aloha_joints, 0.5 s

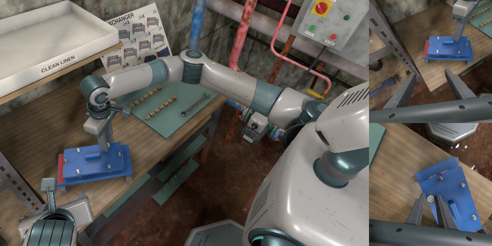R joints 86 11 -84 78 86 -94 55, 660 10 90, -1 0 -100, -20 98 1, 28. L joints 70 69 -56 132 -103 70 27, 568 266 199, 52 -37 -77, -58 -82 0, 76. Torso joints 636. Base. Camera 231 381 848, 24 -61 -75, -87 -48 11
[1.222, 1.201, -0.985, 2.303, -1.804, 1.218, 0.475, 0.59, 1.506, 0.190, -1.463, 1.365, 1.495, -1.648, 0.968, 0.22, 0.636, 0.000, 0.000, 0.000]

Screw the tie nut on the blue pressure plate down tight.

[1.225, 1.200, -0.984, 2.303, -1.801, 1.221, 0.475, 0.59, 1.524, 0.189, -1.488, 1.362, 1.516, -1.634, -0.247, 0.22, 0.634, 0.000, 0.000, 0.000]
